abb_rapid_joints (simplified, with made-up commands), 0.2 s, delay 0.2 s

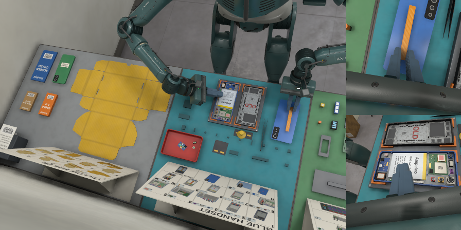R joints 41 50 -63 107 -72 57 -69, 363 -67 49, -17 80 -57, 98 21 0, 0. L joints 63 64 -97 138 28 -73 83, 366 211 30, 50 -2 -87, -4 -100 0, 11. Torso joints 377. Base. Camera 830 98 1178, -28 -27 -92, -24 95 -20
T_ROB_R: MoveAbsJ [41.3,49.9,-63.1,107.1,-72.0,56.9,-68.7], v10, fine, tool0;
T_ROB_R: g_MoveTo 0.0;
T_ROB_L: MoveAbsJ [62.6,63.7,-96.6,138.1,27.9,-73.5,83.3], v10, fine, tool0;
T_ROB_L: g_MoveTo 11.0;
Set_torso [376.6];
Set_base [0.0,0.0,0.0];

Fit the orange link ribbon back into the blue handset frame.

T_ROB_R: MoveAbsJ [41.3,49.8,-63.1,107.1,-71.9,56.9,-68.8], v10, fine, tool0;
T_ROB_L: MoveAbsJ [65.4,52.5,-96.0,140.5,30.7,-85.1,90.0], v300, fine, tool0;
T_ROB_L: g_MoveTo 6.8;
Set_base [0.2,0.0,0.0];
